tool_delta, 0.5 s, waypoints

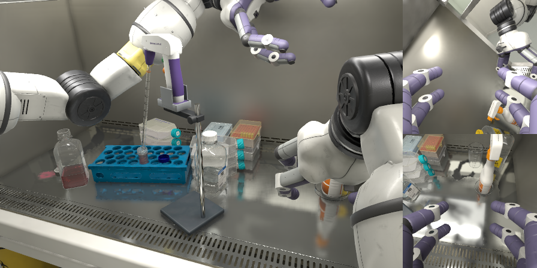R 243 350 507, 13 76 63, 98 -1 -20, 95, tips 30 -60 235, 29 61 234, -29 61 235, -29 -61 234. L 227 42 682, 63 27 -72, -60 77 -23, 127, tips 29 76 235, 29 -76 235, -29 -76 235, -29 76 235. Camera 501, -2 41 91, 100 5 0

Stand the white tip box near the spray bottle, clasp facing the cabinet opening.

R500500500500500500501t500500500i500500500m500500500r500500500 L458549533489498467501t500501500i500500500m500500500r500500500
